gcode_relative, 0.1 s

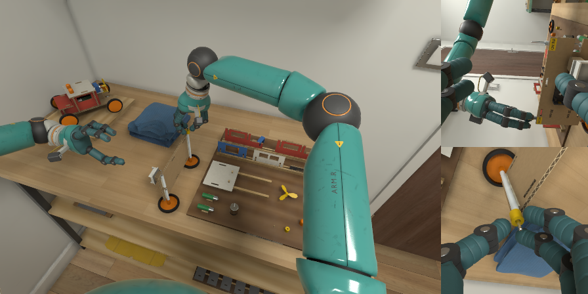R 609 8 157, 16 23 -96, -31 94 17, 7, tips 0 -12 145, 12 16 147, -12 8 146. L 475 183 190, -26 -96 1, 0 -1 -100, 77, tips 0 48 145, 12 -47 147, -12 -46 146. Base. Camera 63 -92 621, 71 0 -71, 3 -100 3

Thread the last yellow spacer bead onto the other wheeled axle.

T1 G91 G1 X0.0 Y0.0 Z0.0 A0.0 B0.0 C0.0 S15.7
T1 M100 (thumb) 0.0 -0.9 0.0
T1 M100 (middle) 0.0 2.2 0.0
T2 G91 G1 X0.0 Y0.0 Z0.0 A0.0 B0.0 C0.0 S78.1
